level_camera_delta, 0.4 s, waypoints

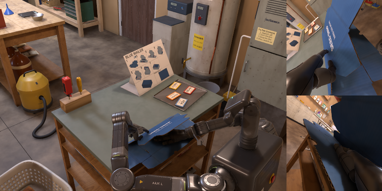R 154 1069 1077, -48 88 -2, -88 -48 -4, 28, tips 56 104 74, 27 143 98, 4 152 103, -18 143 99, -39 122 87. L -28 959 991, -6 99 -9, -60 -10 -79, 53, tips 29 -81 89, 27 -143 97, 4 -154 102, -9 -33 67, -20 -34 63. Base. Camera 1874, 1 55 83, 100 -2 0

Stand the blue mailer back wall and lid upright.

R502510499500500496499t500500500i500501496m501497503r501497503l499501499 L503529502496501504496t506496497i502501503m500500501r500500500l501500501 B500500500
